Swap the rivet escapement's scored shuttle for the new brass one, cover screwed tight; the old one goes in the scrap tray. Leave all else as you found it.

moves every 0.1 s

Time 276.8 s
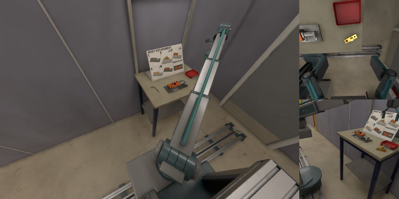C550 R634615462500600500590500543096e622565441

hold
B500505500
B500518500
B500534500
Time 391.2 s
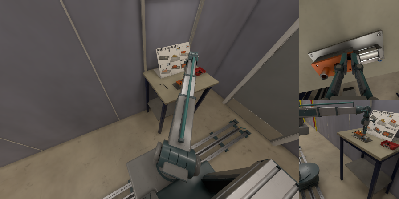C551 R590663457501600500600499506008e581608433

R500500500500581500500
R500500500500581501500
R500500500500581501500
R500500500501581500500
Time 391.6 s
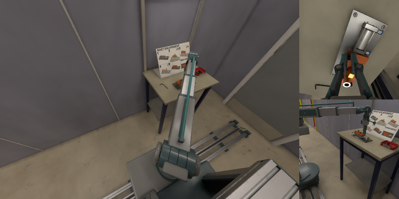C551 R590663457500600500568500426008e582608433

R500500500501581500500
R500500500501581500500
R500500500501581501500
R500500500500581501500
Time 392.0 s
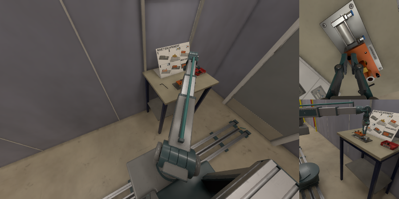C551 R590663457501600500485500401008e581608433

R500500500500581501500
R500500500500581500500
R500500499501582500500
R500500499501578500500
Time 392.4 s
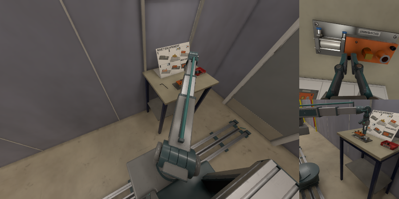C551 R590663457500600500414501449008e582608433

R500500499500558500500
R500500500500530500507
R500500500500491500500
R500500500500457500500
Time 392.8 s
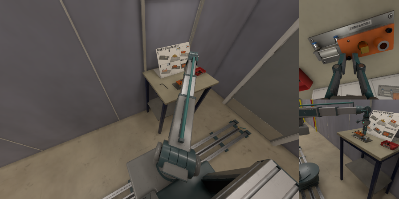C551 R590663457500600500403501474015e581608433

R500500500500434500500
R500500500500424500500
R500499500500420500500
R500500500500419499500
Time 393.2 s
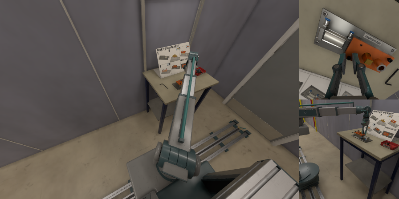C551 R590663457500600501452501412015e582608433

R500500500499418499500
R500500500499418499500
R500500500499418500500
R500500500500418500500
